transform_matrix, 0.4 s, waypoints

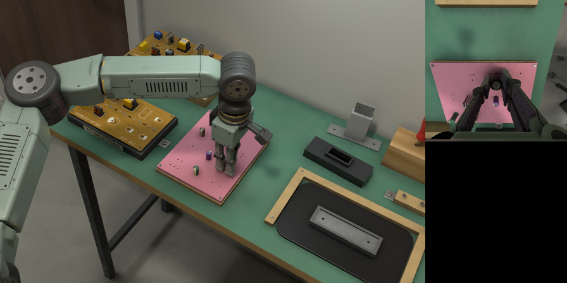R 772 -8 905, 0 0 -100, -98 -22 0, 21. Camera 250 -435 1728, 49 45 -75, 71 -71 4
matrix: 0.217 -0.976 0.002 0.772 -0.976 -0.217 0.000 -0.008 0.000 -0.002 -1.000 0.905; gripper: 0.021

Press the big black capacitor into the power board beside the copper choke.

matrix: 0.216 -0.976 0.002 0.764 -0.976 -0.216 0.000 0.015 0.000 -0.002 -1.000 0.954; gripper: 0.010
